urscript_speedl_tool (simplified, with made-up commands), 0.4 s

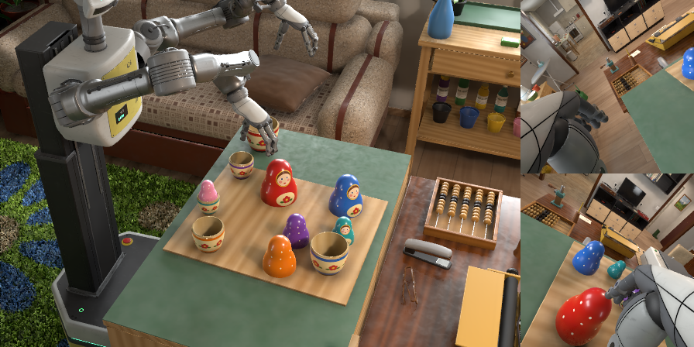R -10 1118 1607, 0 100 -1, 78 -1 -63, 96, tips 9 -5 134, 24 107 137, 6 108 135, -11 108 131. L 106 982 1945, 0 100 0, -96 0 29, 104, tips 9 10 133, 25 -112 135, 6 -113 135, -11 -113 131. Base. Camera 1297, 0 61 79, 100 1 0

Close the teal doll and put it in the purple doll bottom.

right: speedl(in_tool([-0.020, 0.221, 0.027, 0.01, 0.00, 0.07]), a=5)
right: rq_move(39)
right: set_thumb([-0.001, 0.003, 0.000])
right: set_index([0.002, -0.014, 0.003])
right: set_middle([0.000, -0.006, 0.000])
right: set_ring([0.000, -0.006, 0.000])
left: speedl(in_tool([0.000, 0.000, 0.000, 0.00, 0.00, 0.00]), a=5)
left: rq_move(0)
left: set_thumb([0.000, 0.000, 0.000])
left: set_index([0.000, 0.000, 0.000])
left: set_middle([0.000, 0.000, 0.000])
left: set_ring([0.000, 0.000, 0.000])
set_base([0.000, 0.000, 0.000])
